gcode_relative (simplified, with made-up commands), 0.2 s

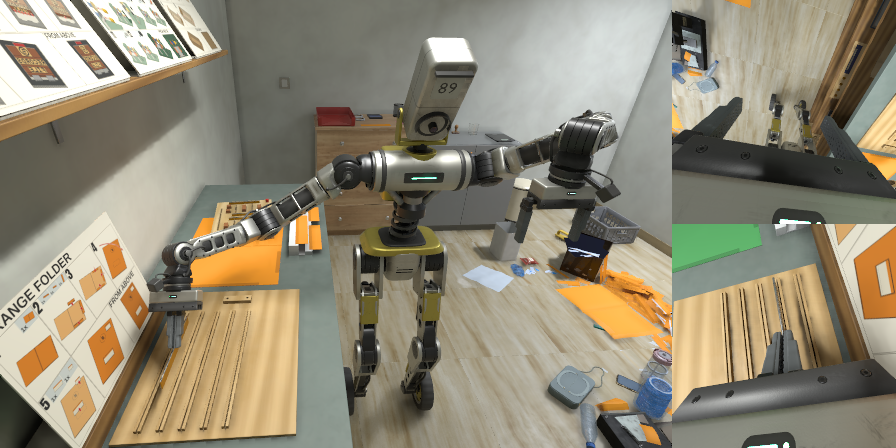R 431 -665 940, 64 -1 -77, -1 -100 0, 3. L 465 155 1225, 0 0 -100, 0 -100 0, 110. Base. Camera 1079 -350 1603, -87 9 -48, 9 100 2

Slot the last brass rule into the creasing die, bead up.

T1 G91 G1 X0.0 Y0.0 Z0.0 A0.0 B0.0 C0.0 S0.0
M100 (base) -42.0 0.0 -0.1
